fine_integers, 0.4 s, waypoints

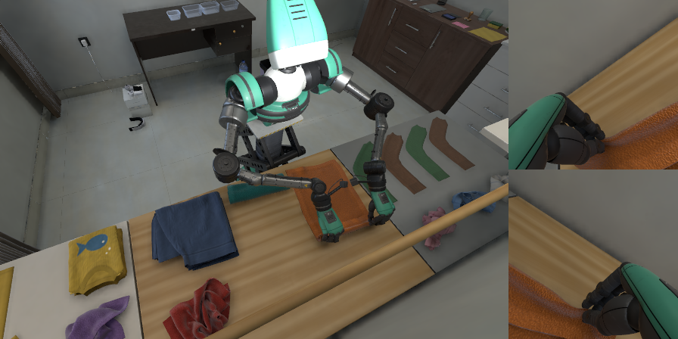R 620 -136 855, 18 6 -98, 97 -17 17, 0, tips 14 39 125, 22 53 127, 4 52 127, -13 47 122, -28 49 109. L 656 40 856, 15 -12 -98, -97 17 -17, 0, tips 15 -39 126, 22 -52 126, 6 -50 127, -12 -47 122, -27 -49 109. Base. Camera 767 -583 1738, -52 31 -80, 51 86 1
62034,-13584,85464,23293,19785,2779,0,1433,3859,12542,2212,5338,12658,413,5155,12700,-1258,4687,12187,-2798,4896,10870,65584,3976,85640,-19795,23680,-2995,0,1496,-3898,12566,2244,-5202,12622,581,-5049,12736,-1218,-4740,12158,-2711,-4860,10909,0,0,0

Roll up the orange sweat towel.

60242,-13263,85786,21604,18524,4862,23,1929,7786,10546,1873,3064,11624,505,3776,11930,-1254,4741,12179,-2791,4941,10918,63748,4382,85984,-18429,22303,-5607,0,2023,-7847,10528,1866,-3028,11619,485,-3640,11973,-1217,-4730,12156,-2707,-4931,10907,3,0,3
